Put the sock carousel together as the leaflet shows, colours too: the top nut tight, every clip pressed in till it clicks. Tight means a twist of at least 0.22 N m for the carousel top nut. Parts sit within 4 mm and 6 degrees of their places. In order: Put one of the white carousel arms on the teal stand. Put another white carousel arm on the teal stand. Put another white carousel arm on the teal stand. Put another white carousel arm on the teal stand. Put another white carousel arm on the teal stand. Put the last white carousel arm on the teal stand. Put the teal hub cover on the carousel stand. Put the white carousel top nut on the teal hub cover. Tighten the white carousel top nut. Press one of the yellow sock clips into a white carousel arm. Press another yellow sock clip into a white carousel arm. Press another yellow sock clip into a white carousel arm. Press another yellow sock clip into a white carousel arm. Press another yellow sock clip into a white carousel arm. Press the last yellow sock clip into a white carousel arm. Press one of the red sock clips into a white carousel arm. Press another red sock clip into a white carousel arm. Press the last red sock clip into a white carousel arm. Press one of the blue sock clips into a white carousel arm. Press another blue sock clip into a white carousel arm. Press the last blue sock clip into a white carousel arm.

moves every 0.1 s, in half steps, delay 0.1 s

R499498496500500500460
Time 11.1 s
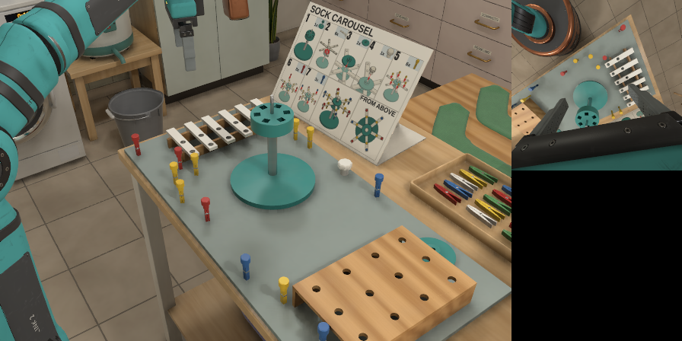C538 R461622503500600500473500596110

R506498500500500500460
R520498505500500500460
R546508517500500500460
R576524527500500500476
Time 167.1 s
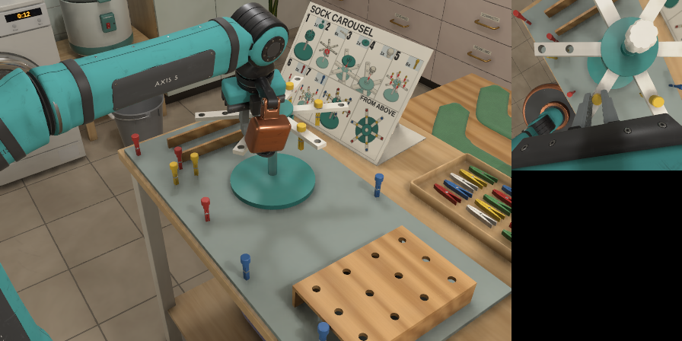C538 R494649475492596525595499532017

R498512501
R498504501
R498494499
hold
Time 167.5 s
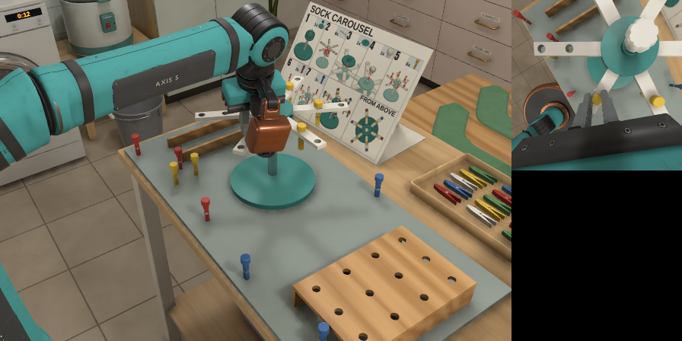C538 R494649475492597525595500532017

R498492499
hold
hold
R498494499500500500514
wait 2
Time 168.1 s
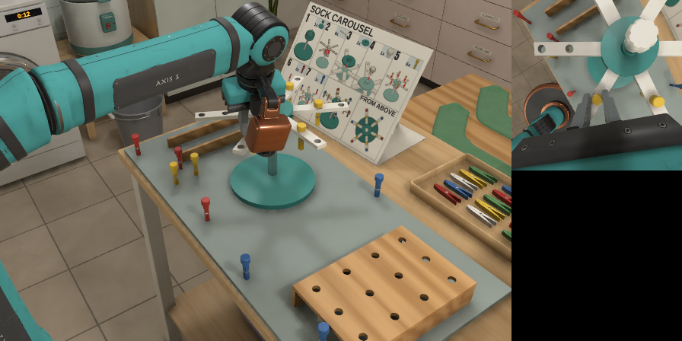C538 R494649475492597524595500532031

hold
R499494498
R499482496
R499470496500496500500
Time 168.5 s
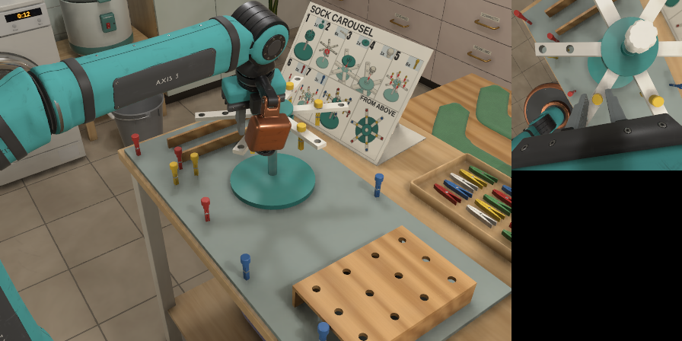C538 R494648475492597524595500532031

R489460497500486500500
R477460500499468498504
R456468508498444499500
R440478514495424497500
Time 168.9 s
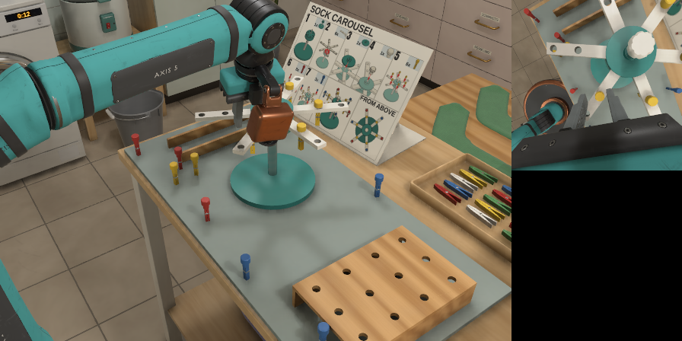C538 R493643475490597523591500541035

R429488519495408497500
R423496523495400497500
R421500523497396497500
R421502523497396495500
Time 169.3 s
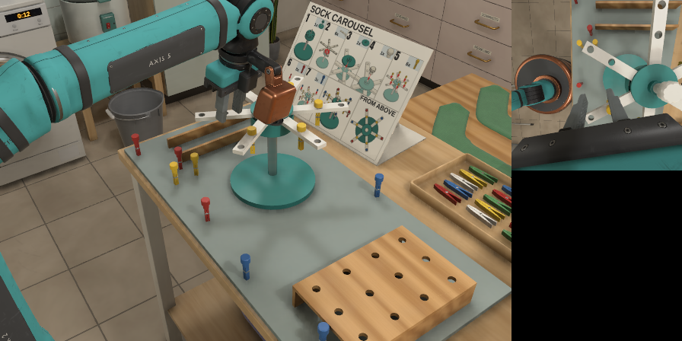C538 R480641478482598512555500583035

R421504523498396494500
R421508523498396494500
R424510525501396496500
R426514524501396496500
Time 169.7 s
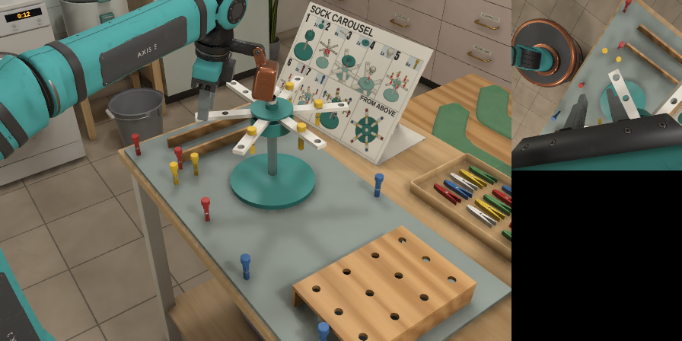C538 R468643482482598500501500600035

R430516523501396496500
R432520524503394495500
R436526525503394495500
R443530526505394495500
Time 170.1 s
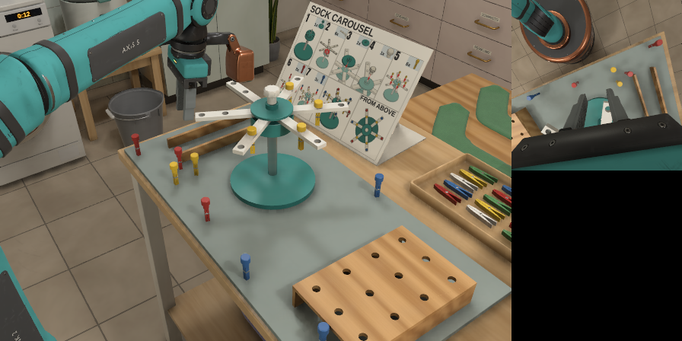C538 R459645486487599492453500588035

R449534526505396497500
R455538526505396497500
R460542529504396499500
R467548530504394499500
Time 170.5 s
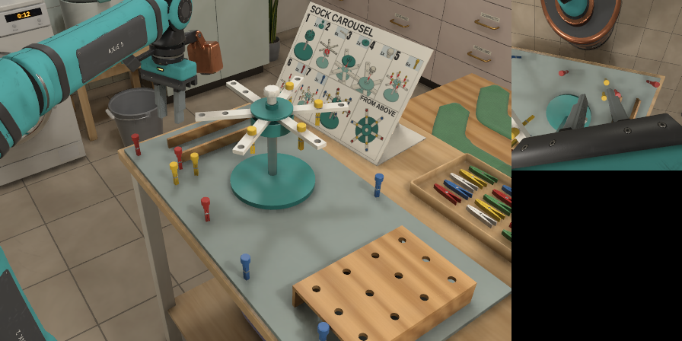C538 R451651490495599489412501548035

R473554530504394501500
R479558529506394500500
R486564525509396502500
R494570516511398503500
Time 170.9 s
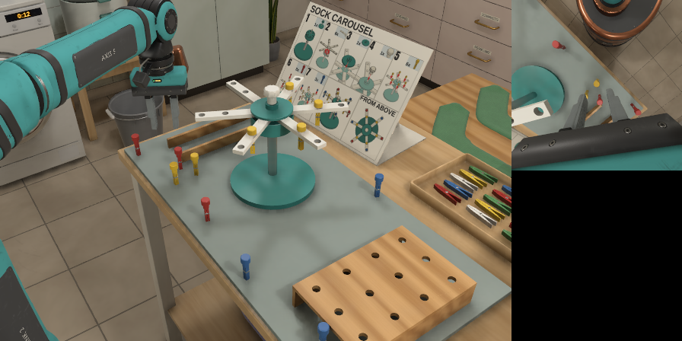C538 R447660495501600490400500491035

R503578505512404505500
R510580497514416507500
R509572494512440505500
R506558492509464504500
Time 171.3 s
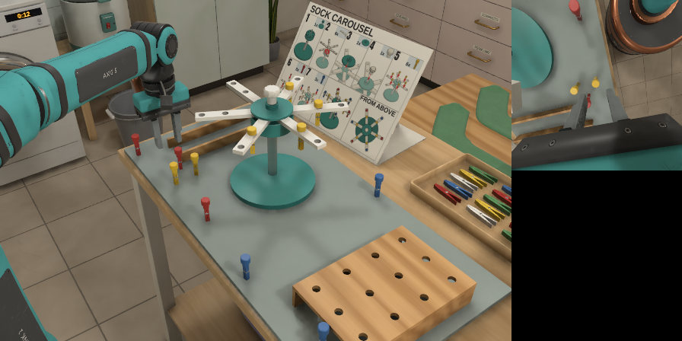C538 R447673497502600497417500444035

R503536495505482503500
hold
hold
hold
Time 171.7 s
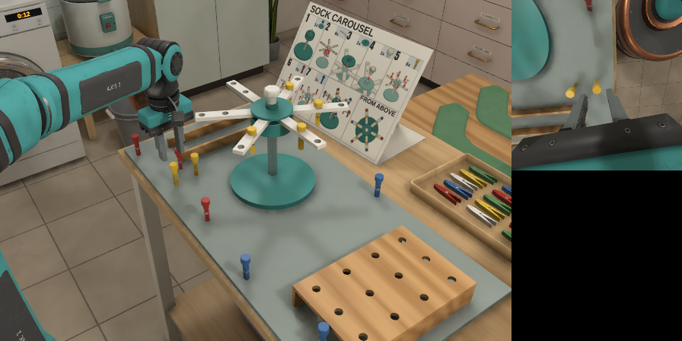C538 R448679496500600500424500434035

hold
R499514496
R499530496
R499544496
R499546498
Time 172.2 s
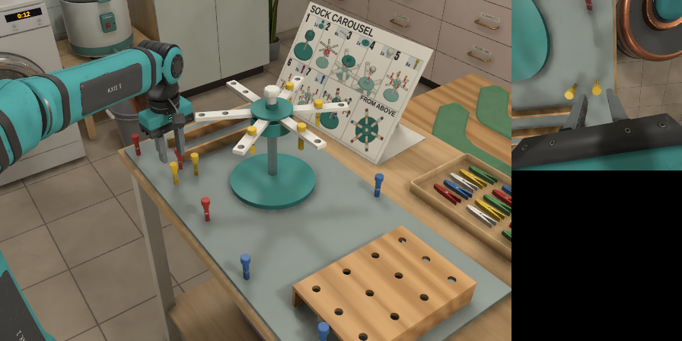C538 R448681496500600500424500434035

R499534498
hold
hold
R497500497
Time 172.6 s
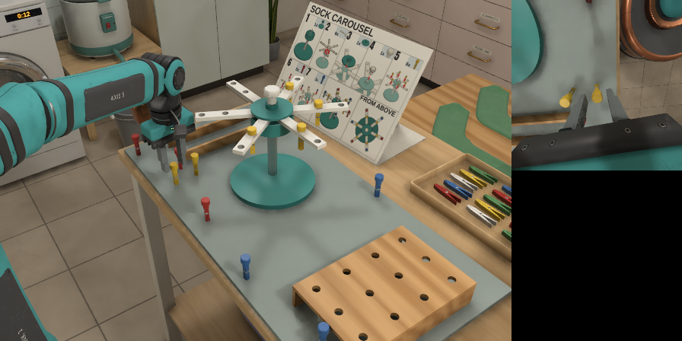C538 R448687496500600500424500435035

R497498497500500500465
hold
R499498498
hold
